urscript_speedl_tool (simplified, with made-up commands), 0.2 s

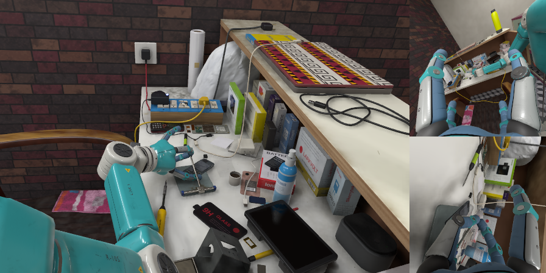R -12 475 710, 68 30 67, 60 -75 -27, 0, tips 0 -4 121, 75 0 122, 0 7 122, -65 0 126. L -565 182 393, 97 7 22, 23 -31 -92, 126, tips 0 73 123, 73 0 123, 0 -73 123, -73 0 123. Camera 528, 3 51 86, 100 -7 0

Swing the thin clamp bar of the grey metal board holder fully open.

right: speedl(in_tool([-0.001, -0.003, 0.003, 0.04, -0.03, -0.10]), a=5)
right: rq_move(255)
right: set_thumb([0.000, 0.000, 0.000])
right: set_index([0.000, 0.000, 0.000])
right: set_middle([0.000, 0.000, 0.000])
right: set_ring([0.000, 0.000, 0.000])
left: speedl(in_tool([0.000, 0.000, 0.000, 0.00, 0.00, 0.00]), a=5)
left: rq_move(0)
left: set_thumb([0.000, 0.000, 0.000])
left: set_index([0.000, 0.000, 0.000])
left: set_middle([0.000, 0.000, 0.000])
left: set_ring([0.000, 0.000, 0.000])
